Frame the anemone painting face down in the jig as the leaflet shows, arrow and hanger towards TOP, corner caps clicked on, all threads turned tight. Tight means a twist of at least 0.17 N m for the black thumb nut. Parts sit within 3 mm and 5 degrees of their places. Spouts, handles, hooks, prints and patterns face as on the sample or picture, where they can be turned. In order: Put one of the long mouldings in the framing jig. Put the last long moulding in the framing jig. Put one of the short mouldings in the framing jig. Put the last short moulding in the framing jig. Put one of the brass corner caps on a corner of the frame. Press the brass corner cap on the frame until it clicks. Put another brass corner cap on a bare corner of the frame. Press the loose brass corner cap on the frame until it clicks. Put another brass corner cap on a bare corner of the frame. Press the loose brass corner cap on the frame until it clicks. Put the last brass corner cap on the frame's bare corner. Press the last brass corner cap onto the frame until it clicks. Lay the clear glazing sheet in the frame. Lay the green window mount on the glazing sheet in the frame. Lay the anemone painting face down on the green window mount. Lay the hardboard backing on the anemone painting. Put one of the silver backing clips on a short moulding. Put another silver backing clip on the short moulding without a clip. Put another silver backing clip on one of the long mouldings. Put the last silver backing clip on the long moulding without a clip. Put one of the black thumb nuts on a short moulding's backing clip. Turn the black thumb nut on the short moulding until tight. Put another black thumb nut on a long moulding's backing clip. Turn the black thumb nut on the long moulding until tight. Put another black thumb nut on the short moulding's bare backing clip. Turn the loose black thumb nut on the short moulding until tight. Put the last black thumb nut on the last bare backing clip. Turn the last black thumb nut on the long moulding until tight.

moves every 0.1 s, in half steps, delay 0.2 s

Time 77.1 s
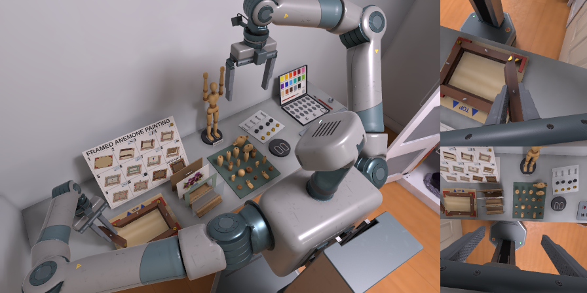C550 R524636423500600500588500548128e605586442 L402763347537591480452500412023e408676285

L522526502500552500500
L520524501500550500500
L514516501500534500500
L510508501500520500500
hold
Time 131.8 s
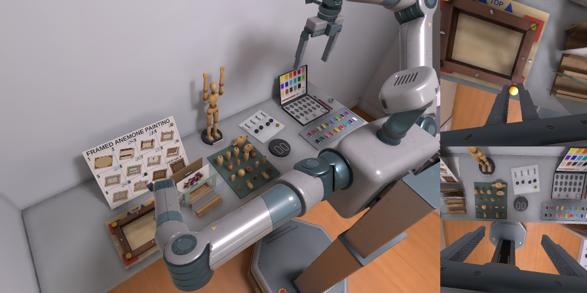C550 R587636471500600500588500548128e668586490 L458765364500600500548500588021e488657295

hold
L504500498
L510514497
L517528493
L517542493
L510546495
L506540498
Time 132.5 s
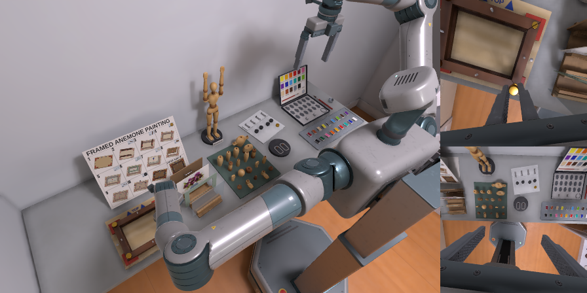C550 R587636471500600500588500548128e668586490 L459767364500600500548500588021e488657295

L502532500
L502522500
L502516500
L502510498
hold
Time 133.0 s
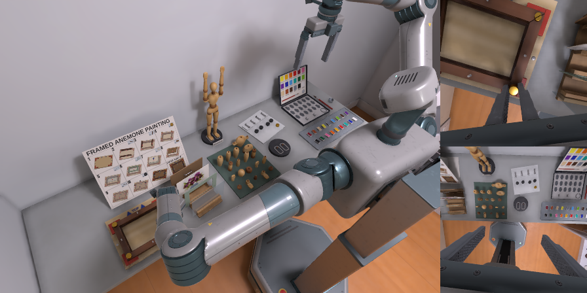C550 R587636471500600500588500548128e668586490 L460775363500600500548500588021e486658298

hold
hold
L502492498500500500510
L502482498500500500508
L502472498
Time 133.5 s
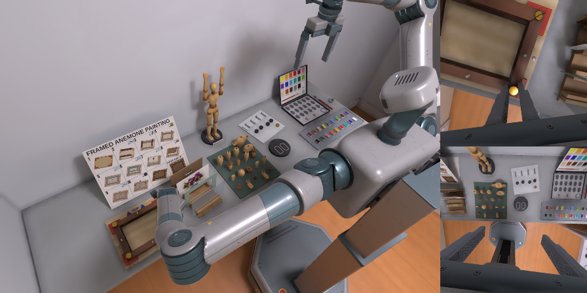C550 R587636471500600500588500548128e668586490 L460776363500600500548500588021e485659298

L502468500
L504476500
L504488500500500500471
L502506500
L502518500
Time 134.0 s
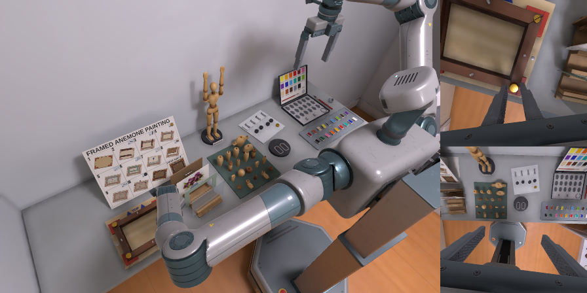C550 R587636471500600500588500548128e668586490 L460772363500600500548500588014e487657297

L502528498
L502528498
L502530498
hold
hold
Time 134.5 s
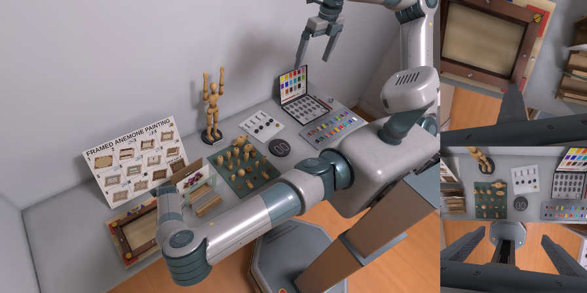C550 R587636471500600500588500548128e668586490 L460773363499600500548500588000e486658298

hold
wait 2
L502506498e500508500
L502480498500500500514e509502487
L502442498
L502400500500500500522
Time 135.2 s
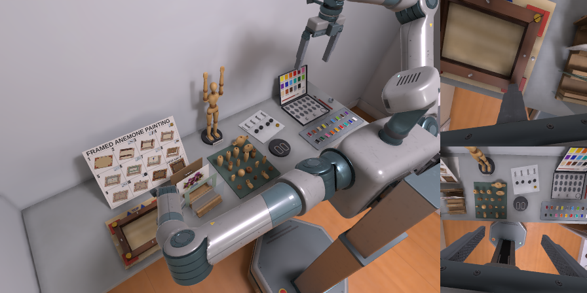C550 R587636471500600500588500548128e667586490 L460773363500600500548500588000e486658298

L506364498
L510348501500502500500
L517348511500510500500
L526354528500520500500e513496485
L540366549500532498500
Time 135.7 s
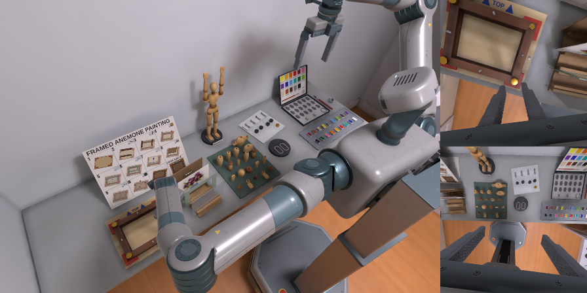C550 R587636471500600500588500548128e668586490 L460756363500600500548500588036e491655291

L557380568500542498500
L572402586500550500500
L583426598500554500500
L592452609500554500500
L596474615500554500500
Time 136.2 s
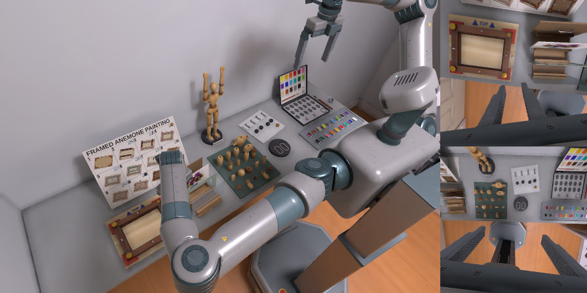C550 R587636471501600500588500548128e668586490 L467731373500600500564500577036e491655291

L599488620500552500500
L599496620500552500500
L601498620500552498500
L601498620500554498500
L603498622500554498500e451546671
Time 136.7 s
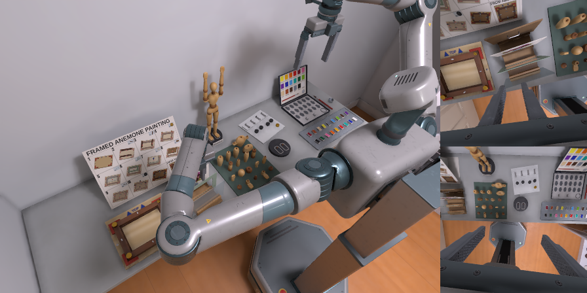C550 R587636471501600500588500548128e668586490 L485725395499600500587501549036e478662311

L601498622500552500500e461540678
L601498622500552500500
L601498620500552500500
L603496622500552500500
L603498620500552500500
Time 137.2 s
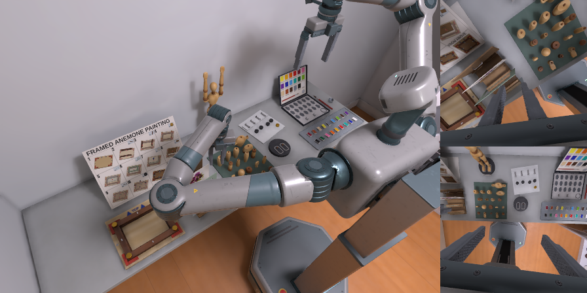C550 R587636471501600500588500548128e668586490 L504725419500600500599500515036e468670344

L603498622502552500500
L601498620502554500500e535502675
L601498622502554500500e540486663
L601498620502552500500e550480658
L601496620502552500500
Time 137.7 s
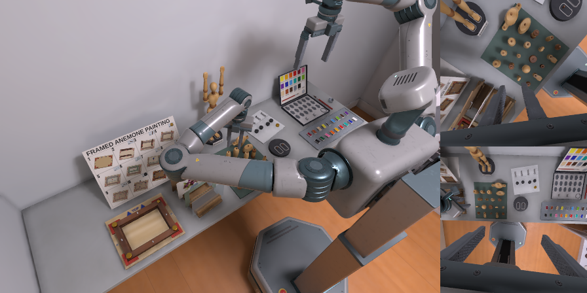C550 R587636471501600500588500548128e668586490 L523725443500600499598500480036e470675380

L601498620502552500500
L601498622502552498500
L601498622502552500500
L601496622502552500500
L601498620502552500500
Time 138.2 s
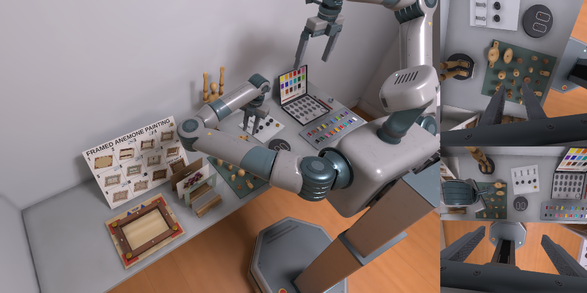C550 R587636471501600500588500548128e668585490 L542725467500600499585500447036e481673410

L599500620502552500500
L597508618502554500500
L594526613502554500500
L586550605502554500500
L579576596502552498500
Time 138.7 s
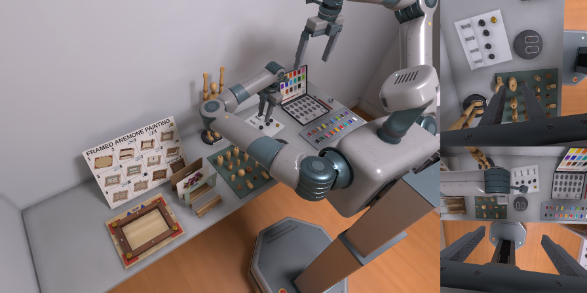C550 R587636471500600500588500548128e668585490 L560725491500600499561499420036e500672435

L572598588502552498500e590540557
L568610583502552498500
L564614581504552500500
L564614581504552500500
L564616579504552500500e613564539
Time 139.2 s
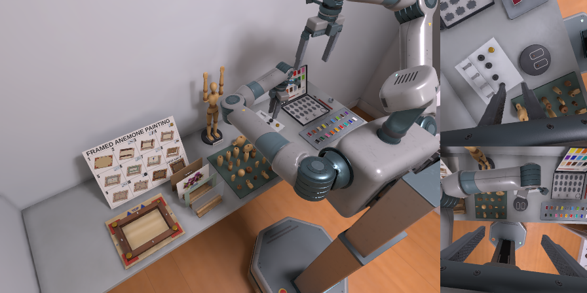C550 R587636471500600500588500548128e668586490 L576740511500600499529499404036e519678449

L562614579502552500500
L559612573502550500500
L550596562502542500500
L538574549504534500500
L522546530
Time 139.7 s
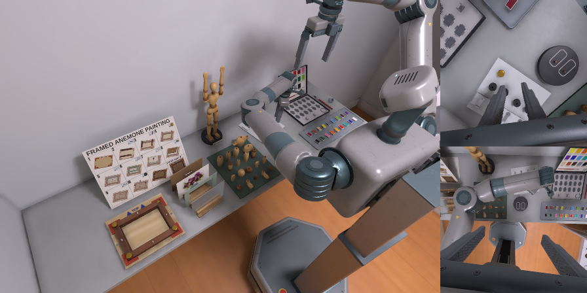C550 R587636471500600500588500548128e668586490 L589762527500600498494498400036e541688457

hold
L502508504502504500500
hold
hold
hold
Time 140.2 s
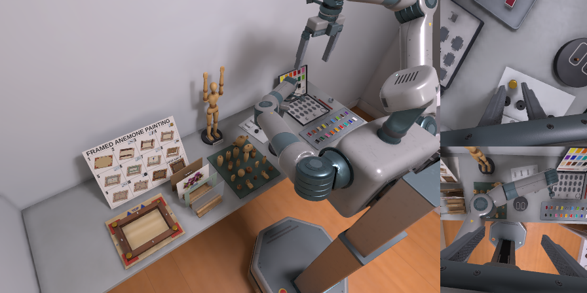C550 R587636471500600500588500548128e668586490 L594772533500600500479500402036e553692459

L498514498
L498528498500500500497
L498540498
L498542498
L498540498
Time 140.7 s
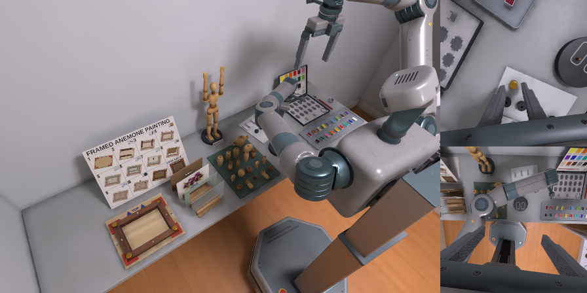C550 R587636471500600499588500548128e668586490 L594774534500600499478499402036e555693459

L498532498
L498520498
L500510496502500500493
hold
hold
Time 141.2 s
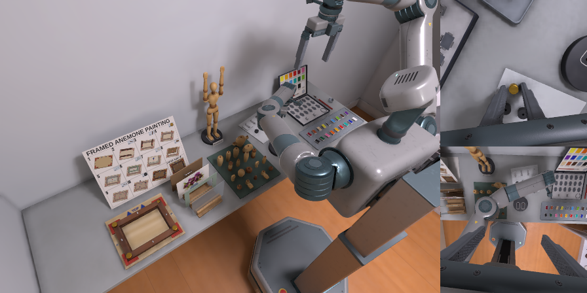C550 R587636471500600499588500548128e668586490 L594781534500600499478499402033e558697459

hold
L500502496500500500474
hold
hold
hold
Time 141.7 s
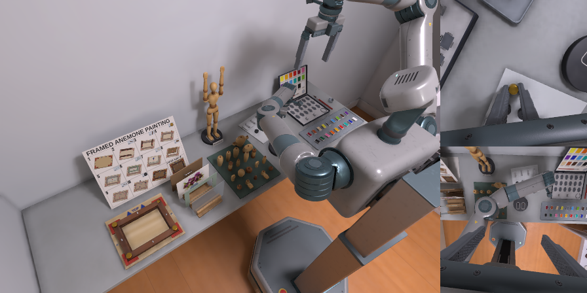C550 R587636471500600500588500548128e668586490 L594781534500600500478500402021e557697459

L500478496
L503452492
L516426475
L532414450e450464500
L552418422e446468498
L566428399
L573434385
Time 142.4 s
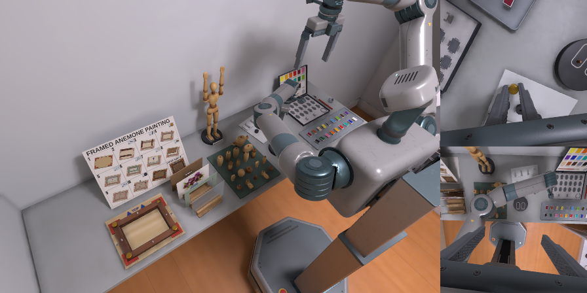C550 R587636472500600499588500548128e668586490 L596773532499600501478501402021e552694459

L567432379
L537418386
L496404399
L452398412
L420404420
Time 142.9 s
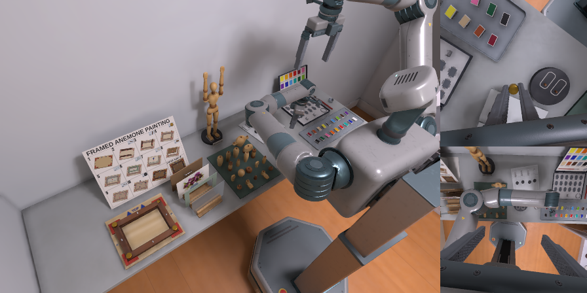C550 R587636471500600499588500548128e668586490 L608759511499600501478501402021e542690457

L396424422
L382446421
L374470416e373486428
L370484414e372494416
L368494414e373494406
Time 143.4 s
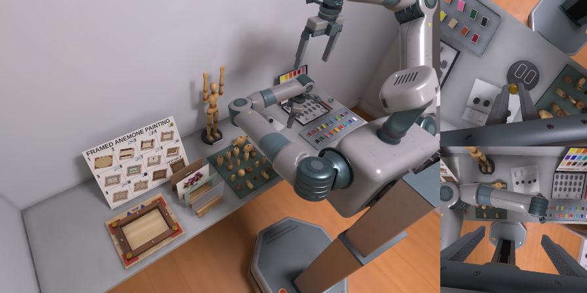C550 R587636471500600499588500548128e668586490 L595743495500600501478501402021e523683450

L368498414
L368498414
L368498414498500500500
L368498414
L368498414
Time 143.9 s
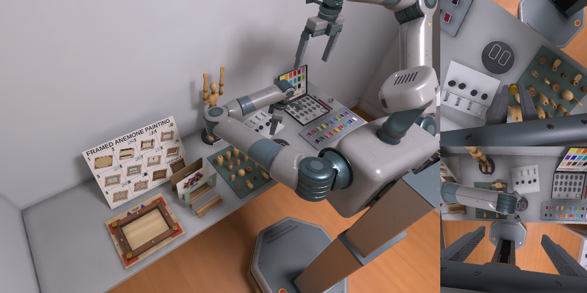C550 R587636471500600499588500548128e668586490 L569741479500600501478501402021e499682432

L370498414
L370498414
L372498414
L370498414
L372498414
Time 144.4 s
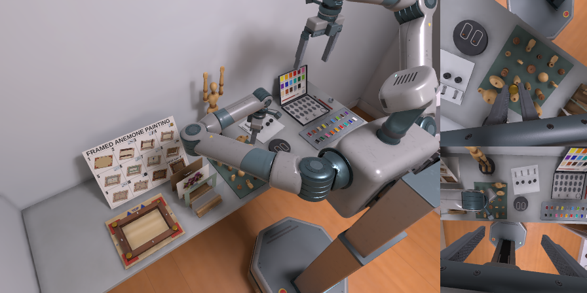C550 R587636471500600500588500548128e668586490 L544741463500600501478501402021e480681406

L372498414
L372498414
L370498414
L372498414e483470354
L372498416
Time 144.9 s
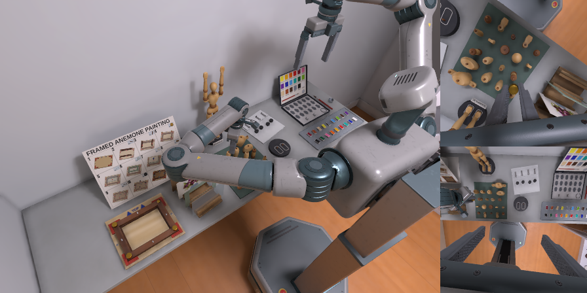C550 R587636471500600500588500548128e668586490 L518741446500600500478501402021e470678376

L372498416
L372498416
L370498414
L372496414
L372498416
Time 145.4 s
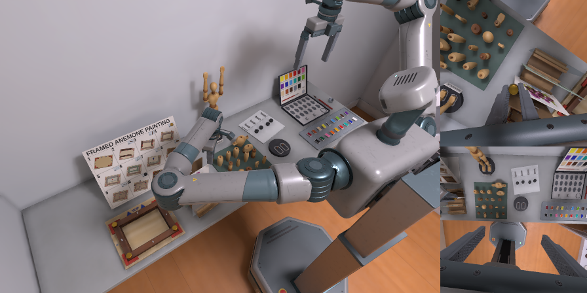C550 R587636471500600500588500548128e668586490 L493741429501600500478500402021e468673348

L372502416
L372514416
L376528418
L383550423
L391572428
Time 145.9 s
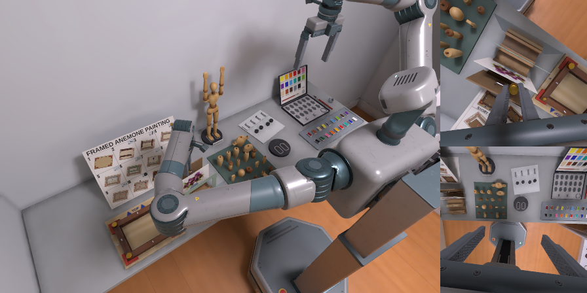C550 R587636471500600500588500548128e668586490 L468742413501600500478500402021e472669328

L403588435
L412596441
L429586453
L447568462
L468542478
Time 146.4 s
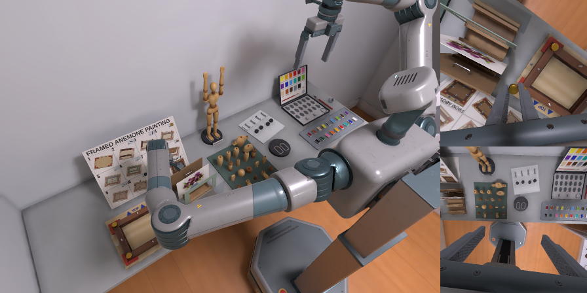C550 R587636471500600500588500548128e668586490 L446756399501600500478500402021e474669321

hold
L496506494
hold
hold
hold
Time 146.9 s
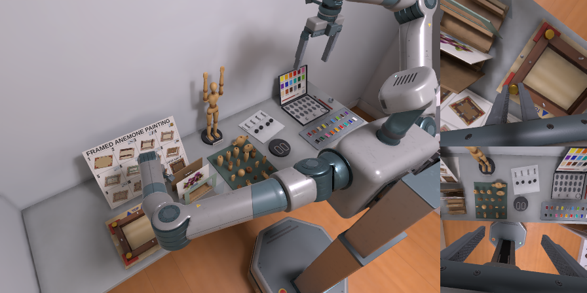C550 R587636471500600500588500548128e668586490 L439765394500600500478500402021e474670321

hold
hold
L504496502
hold
L506496504
L504496502
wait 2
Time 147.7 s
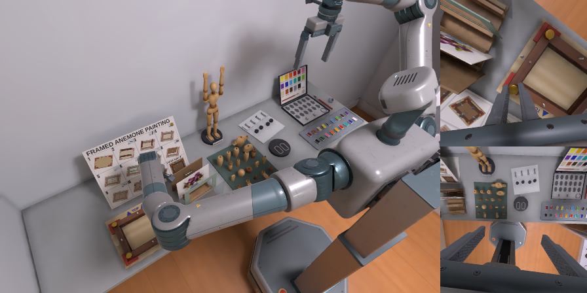C550 R587636471500600500588500548128e668586490 L439765394500600500478500402021e474670321

L498506500
L492516501
L490522501
L490524501
L492530499
L496536500e492508523
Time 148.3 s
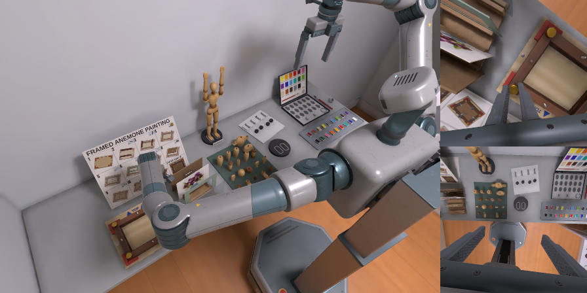C550 R587636471500600500588500548128e668586490 L438767395500600500478500402021e474671322

L500536500e495508520
L502530500
L502522500
L502518498
hold
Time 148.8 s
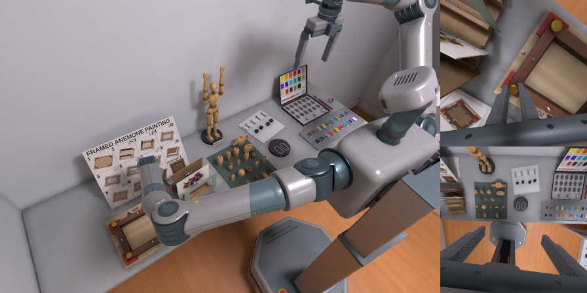C550 R587636471500600500588500548128e668586490 L437774395500600500478500402021e473673325

hold
hold
hold
L502492498500500500510
L502482498500500500508
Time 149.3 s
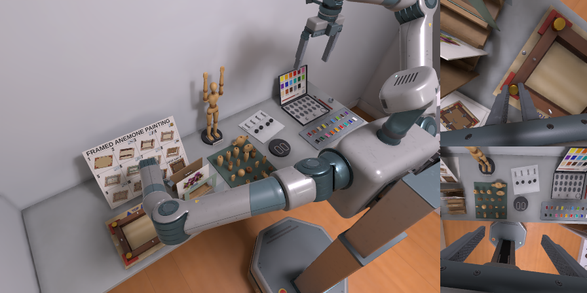C550 R587636471500600500588500548128e668586490 L437776395500600500478500402021e473673326

L502472498
L502468500
L504474500
L504486500500500500471
L502502500
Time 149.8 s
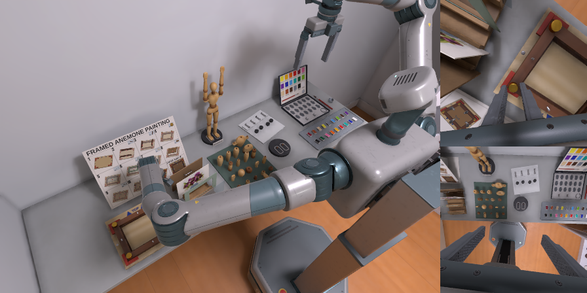C550 R587636471501600500588500548128e668586490 L437773395500600500478500402029e473673324

L502518500
L502528500
L504530498
L504530498
hold
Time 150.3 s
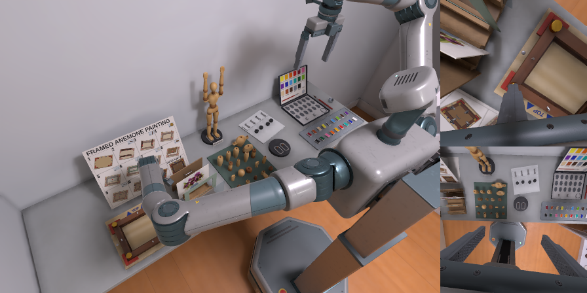C550 R587636471500600500588500548128e668586490 L437773395500600501479501402000e473673325

hold
hold
L504506498
L504482498
L508446497500496500500
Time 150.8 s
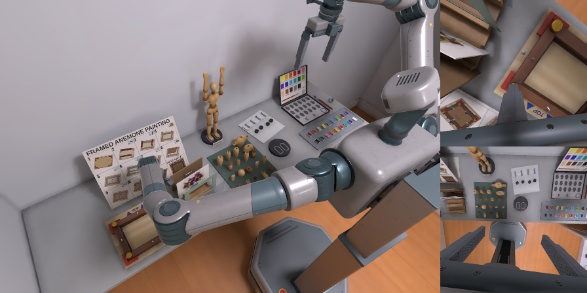C550 R587636471500600500588500548128e667586490 L437773395500600500479500402000e473673325

L514408497500490500510
L529374494500480500500
L545360491500470500509
L553358488500462500500
L555358488500458500508
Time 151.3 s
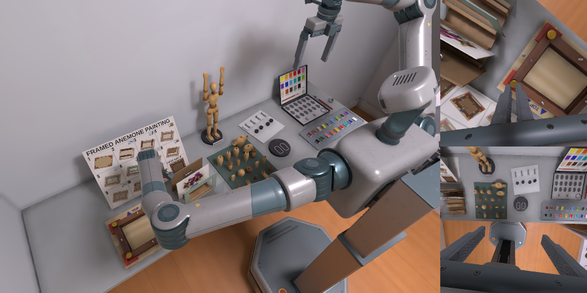C550 R587636471501600500588500548128e668586490 L439760395500600500485500401018e474670321

L555358488500456500500
L559360488500456498504
L573374485500454498500
L594396483498454498500
L616432477498454498500
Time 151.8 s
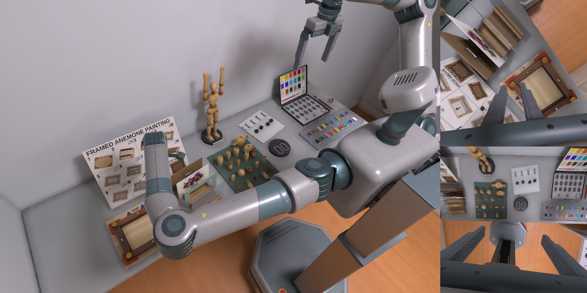C550 R586636471501600500588500548128e668586490 L449733393499600501513501401030e477663312

L632466474498456498500
L638506472500454498500e519494461
L636538474500454498500e517502467
L624568475500456498500e516500475
L610584478500458498500e509502487
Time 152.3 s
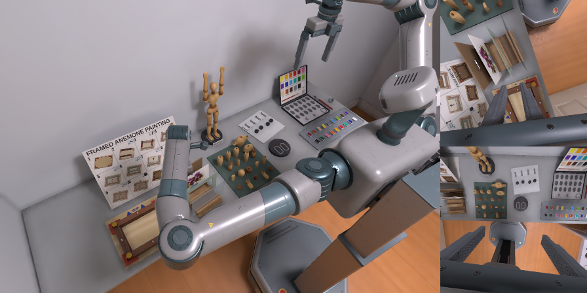C550 R587636471501600500588500548128e668586490 L472724389499600500542501409030e481660305

L590582483500466498500
L571566487500472498500
L545542493
L526520496
hold
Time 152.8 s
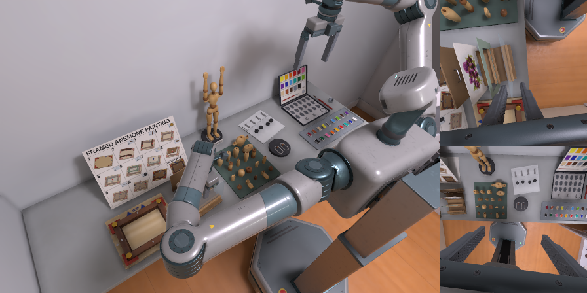C550 R587636471500600500588500548128e668586490 L490738386499600500563500423030e483660302

hold
hold
hold
L491514511
L482530523
L478548526
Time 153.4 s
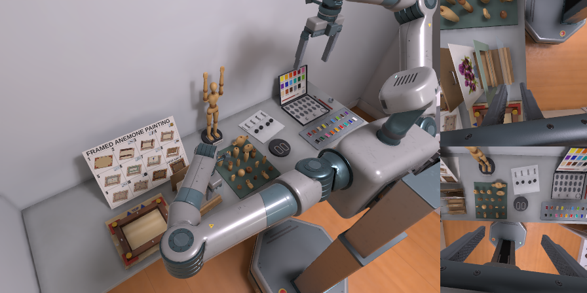C550 R587636471500600500588500548128e668586490 L492740385500600500565500424030e483660302

L482558523500498500500
L491556513
L498546506
L502530500
hold
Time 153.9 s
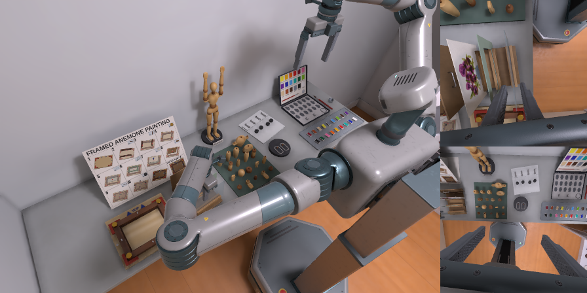C550 R586636471501600500588500548128e668586490 L488749389500600500566499425030e480663307

hold
hold
hold
L502498498500500500470
hold
hold
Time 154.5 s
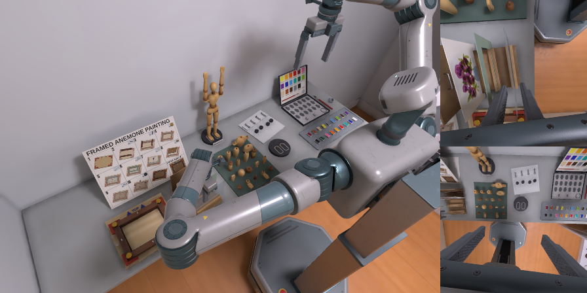C550 R587636471500600500588500548128e668586490 L488753390500600500566500425030e480663308

hold
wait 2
L502476500
L502454500
L502428500
L504416500
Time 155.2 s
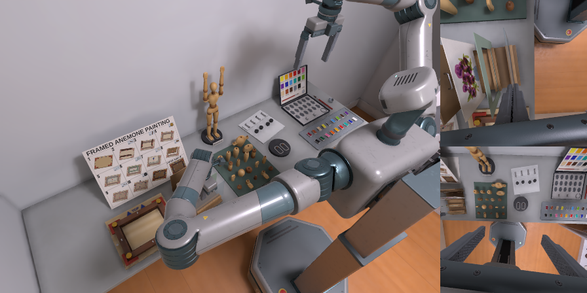C550 R587636471500600500588500548128e668586490 L488752389500600500566500425001e480663307

L504416500
L502428498
L502452498
L502474498
hold
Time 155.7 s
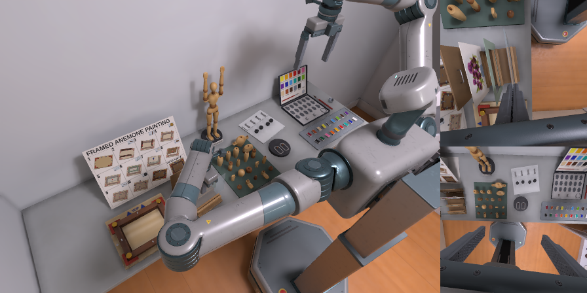C550 R587636471500600500588500548128e668586490 L488738390500600500566500425001e481661305

hold
hold
hold
B499505500
B498515500
B496526500
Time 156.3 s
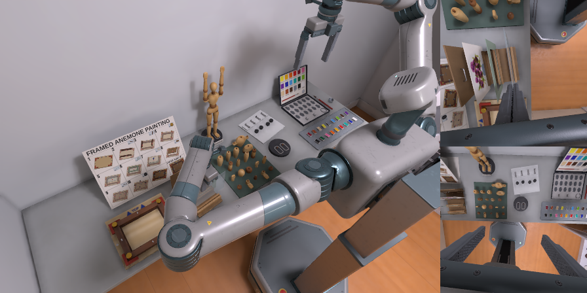C550 R587636471500600500588500548128e668586490 L488735389500600500566500425001e481661305

B494536500
B493545500
B492553499
B491559499
B490562500
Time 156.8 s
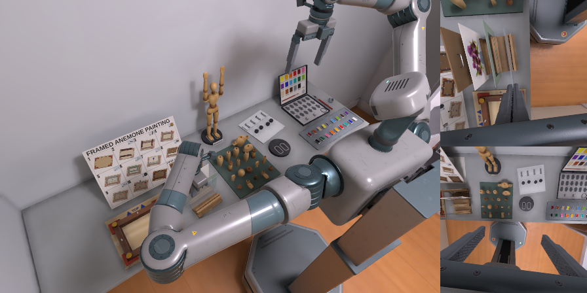C550 R576636462500600499588500548128e656586481 L477735381500600500566500425001e470661296

B490564500
B490564500
B491563499
B491558500
B492553500
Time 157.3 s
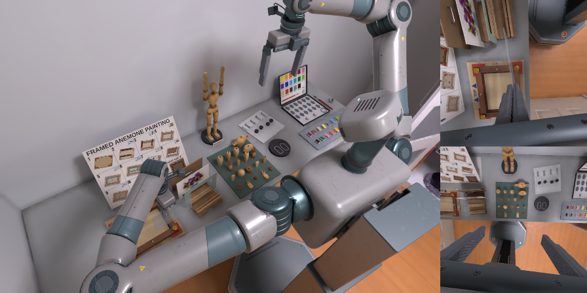C550 R549636442501600500588500548128e631586461 L451735361500600500566500425001e444661276

B493545500
B494537499
B496527500
B498516500
hold
